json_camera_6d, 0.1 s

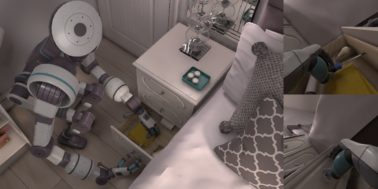R -44 411 1923, 65 -64 41, 69 27 -67, 46, tips 30 25 153, 34 91 155, 9 91 154. L 66 262 2036, 23 68 69, -75 -33 57, 25, tips 20 -34 153, 33 -78 155, 9 -80 154. Base. Camera 2018, -3 -57 -82
{"right": {"position": [-0.044, 0.411, 1.923], "rotation": [-0.318, -0.721, -0.616, 0.690, 0.270, -0.671], "gripper": 0.046, "thumb": [0.030, 0.025, 0.153], "index": [0.034, 0.091, 0.155], "middle": [0.009, 0.091, 0.154]}, "left": {"position": [0.066, 0.262, 2.036], "rotation": [-0.620, 0.650, -0.439, -0.752, -0.332, 0.570], "gripper": 0.025, "thumb": [0.020, -0.034, 0.153], "index": [0.033, -0.078, 0.155], "middle": [0.009, -0.080, 0.154]}, "base": [0.000, 0.000, 0.000]}

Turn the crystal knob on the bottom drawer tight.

{"right": {"position": [-0.039, 0.422, 1.929], "rotation": [-0.319, -0.724, -0.612, 0.689, 0.267, -0.674], "gripper": 0.039, "thumb": [0.020, 0.032, 0.152], "index": [0.034, 0.092, 0.155], "middle": [0.009, 0.091, 0.154]}, "left": {"position": [0.065, 0.263, 2.036], "rotation": [-0.624, 0.647, -0.437, -0.749, -0.336, 0.572], "gripper": 0.010, "thumb": [0.021, -0.072, 0.138], "index": [0.031, -0.060, 0.149], "middle": [0.008, -0.063, 0.147]}, "base": [0.000, 0.000, 0.000]}
